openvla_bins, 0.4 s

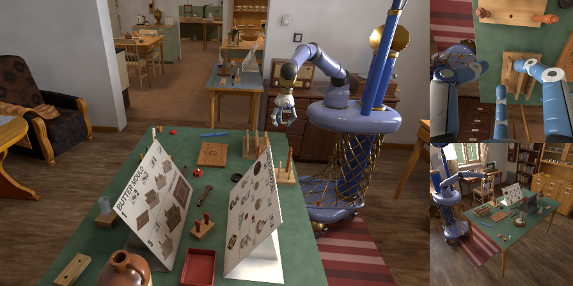R 323 -99 1302, -1 88 48, -85 -26 45, 44, tips 0 -30 146, 26 15 147, -26 15 147. Base. Camera 801, 1 -87 -49

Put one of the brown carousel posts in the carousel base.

129 128 129 128 128 128 80 128 128 128 128 128 128 128 128 128 128 148 114
